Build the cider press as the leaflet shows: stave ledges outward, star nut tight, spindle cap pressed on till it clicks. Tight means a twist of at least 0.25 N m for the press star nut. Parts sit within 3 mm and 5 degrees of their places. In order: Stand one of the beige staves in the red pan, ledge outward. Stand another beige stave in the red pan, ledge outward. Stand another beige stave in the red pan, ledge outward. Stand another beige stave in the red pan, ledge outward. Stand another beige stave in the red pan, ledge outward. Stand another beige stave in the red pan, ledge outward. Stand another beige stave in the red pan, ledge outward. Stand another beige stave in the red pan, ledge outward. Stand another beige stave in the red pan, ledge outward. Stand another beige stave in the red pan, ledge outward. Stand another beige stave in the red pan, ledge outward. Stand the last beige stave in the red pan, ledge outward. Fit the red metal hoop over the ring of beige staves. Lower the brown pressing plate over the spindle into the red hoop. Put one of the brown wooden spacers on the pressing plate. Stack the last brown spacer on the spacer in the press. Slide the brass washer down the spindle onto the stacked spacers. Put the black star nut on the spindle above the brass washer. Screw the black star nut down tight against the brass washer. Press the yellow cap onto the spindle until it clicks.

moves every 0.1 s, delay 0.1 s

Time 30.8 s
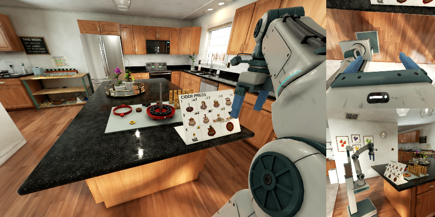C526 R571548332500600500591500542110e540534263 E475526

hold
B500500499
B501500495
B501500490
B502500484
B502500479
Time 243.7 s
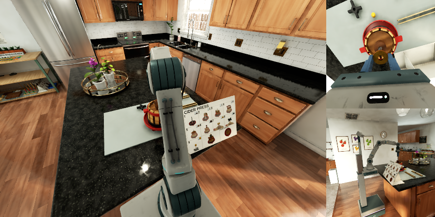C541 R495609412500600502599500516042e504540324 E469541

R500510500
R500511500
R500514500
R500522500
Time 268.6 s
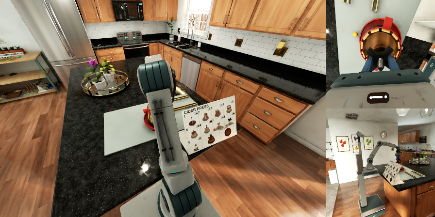C541 R495624412500600500564500423039e497543327 E469541

R500500500500499500500
hold
hold
hold
hold
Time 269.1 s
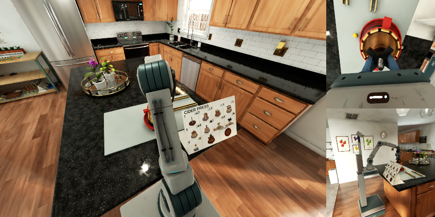C541 R495624412500600500563500423039e497543327 E469541

R500500500500501500500
R500500500500504500500
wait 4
R500500499500503500521
hold
hold
hold
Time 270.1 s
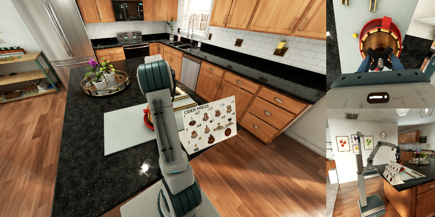C541 R495624412500600500562500422060e497543327 E469541

R500498501
R500490500
R500480500
R500475500
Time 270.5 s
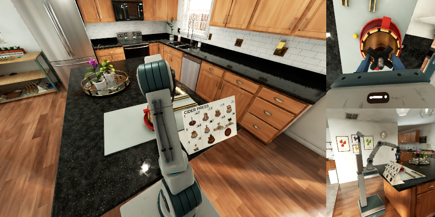C541 R495621412500600500561500421060e497542326 E469541

R500473501
R497472503501501499500
R493471505502503497475
R487475510504504495500
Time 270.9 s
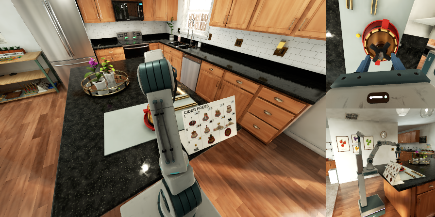C541 R494609413501600502560500420060e497541325 E469541

R483482517505505493500
R480494523505506491500
R479506528506507490500
R478521533507508489500
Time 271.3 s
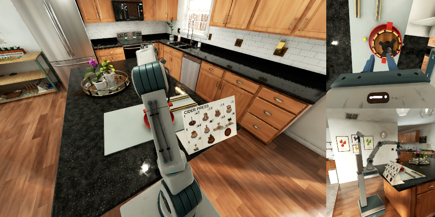C541 R486603421513599508554500416035e489548330 E469541

R478533537507508489500
R480544538506507489500
R483549537506507490500
R488553533505506491500
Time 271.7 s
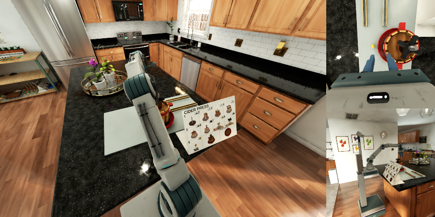C541 R477618436530594514543500410035e478567344 E469541

R493556528504505492500
R500559523503504493500
R506560518503503495500
R511560511502502497500
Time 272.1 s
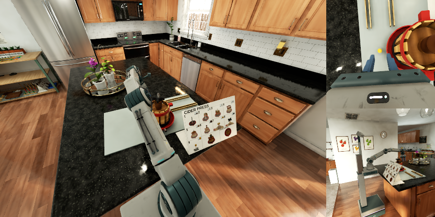C541 R475642447542589516536500407035e474588354 E469541

R514558506
R511548503
R506535500501500500500
R502518499
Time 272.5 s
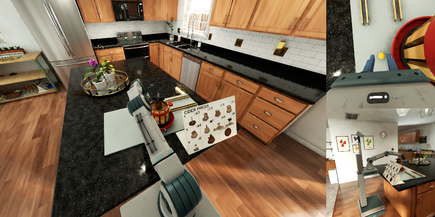C541 R480665450544588516535500406035e473596356 E469541

hold
hold
R501507502500501500500
R502515503
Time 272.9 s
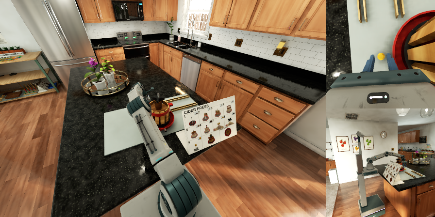C541 R480668450544588517535501406035e473597357 E469541

R502518502500501500500
R501515501
R500511500
R500509500
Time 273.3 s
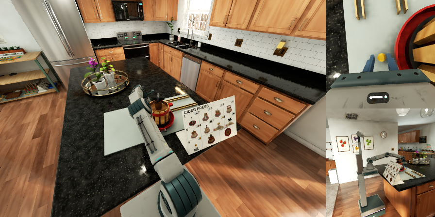C541 R481676451544588516534501406035e473602358 E469541

R500505500
R500502500
R500501500
R500500500500500500465
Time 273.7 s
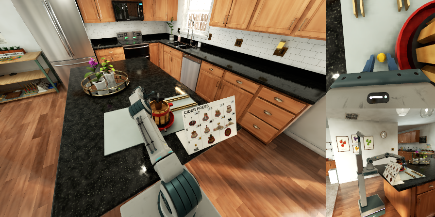C541 R481677451544588517534501406035e473603358 E469541

hold
hold
R500500500
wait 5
R500501500
hold
hold
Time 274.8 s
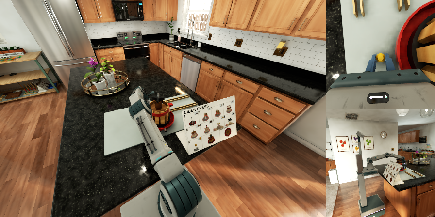C541 R481677451544588517534501406025e473603358 E469541

R500488501
R499476503
R499464504
R500459501
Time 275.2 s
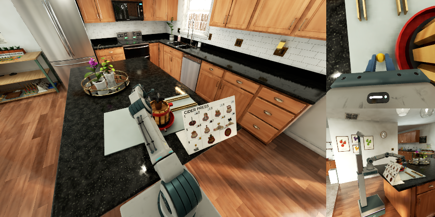C541 R480668452544588517534501406025e474600358 E469541

R501447495
R503438488
R506435480500499500500
R509438474
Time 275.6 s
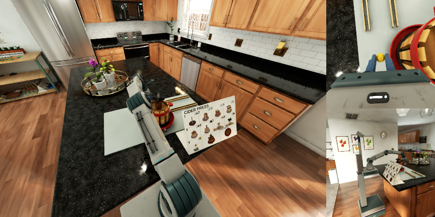C541 R482644447544588517534501406025e474582352 E469541

R511440469500498500500
R514441466500498500500
R515444463499497500500
R516447461499497499500
